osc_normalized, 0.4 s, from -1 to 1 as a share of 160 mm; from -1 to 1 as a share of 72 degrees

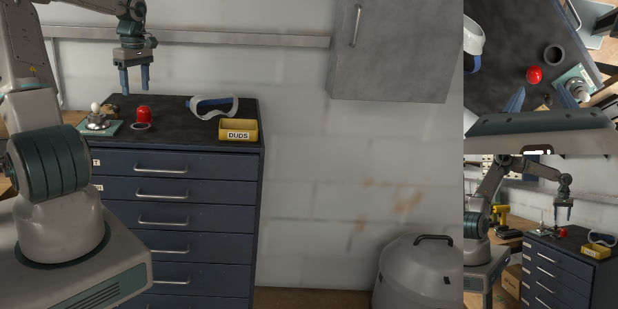R 430 386 106, -1 0 -100, -97 -23 1, 65. Base. Camera -101 -628 425, 61 67 -43, 75 -66 3

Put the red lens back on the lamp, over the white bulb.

[0.085, -0.019, -0.093, 0.000, 0.000, 0.000, -0.19, 0.000, 0.000, 0.000]
